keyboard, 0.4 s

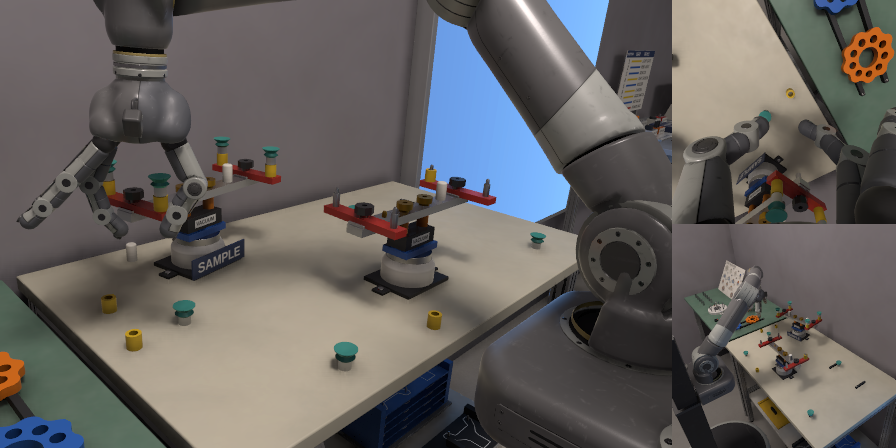R -228 251 659, -3 100 -4, -98 -4 -17, 37, tips 0 -31 176, 30 122 159, 0 29 178, -30 125 157. Base. Camera 428, 2 34 94, 100 -6 0

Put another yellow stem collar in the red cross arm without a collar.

> a15 f72 s12 i1
